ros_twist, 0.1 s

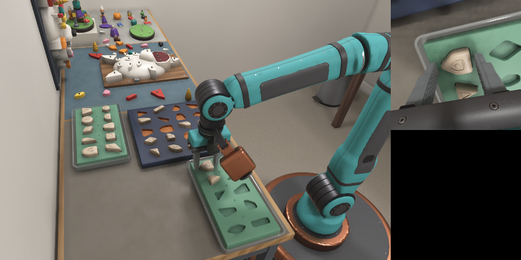R 573 -59 52, 0 0 -100, -100 -2 0, 51. Base. Camera 824 493 673, -27 -72 -64, -95 31 6

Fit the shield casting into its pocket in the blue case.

twist: {linear: {x: 0.000, y: 0.000, z: 0.000}, angular: {x: 0.00, y: 0.00, z: 0.00}}
gripper: {position: 0.051}
cmd_vel: {linear: {x: 0.000, y: 0.000}, angular: {z: 0.00}}
